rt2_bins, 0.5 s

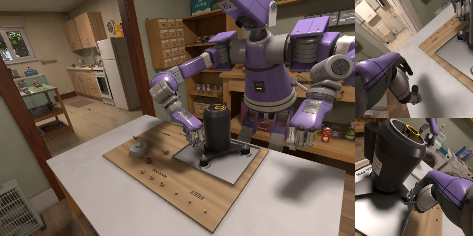R 553 -46 96, -1 0 -100, -8 100 0, 7, tips 15 33 125, 24 55 126, 6 56 125, -10 43 56. L 456 259 130, 0 0 -100, -99 15 0, 18, tips 17 -24 106, 17 -70 107, 6 -44 74, -10 -41 66. Base. Camera 986 324 454, -64 -65 -40, -67 73 -13

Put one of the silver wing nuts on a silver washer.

0 128 153 117 128 129 114 255 127 127 129 128 129 128 128 128 128 128 128 128 128 128 128 128 128 128 209 128 128 128 128 128 128 128 128 128 128 128 128 128 128 128
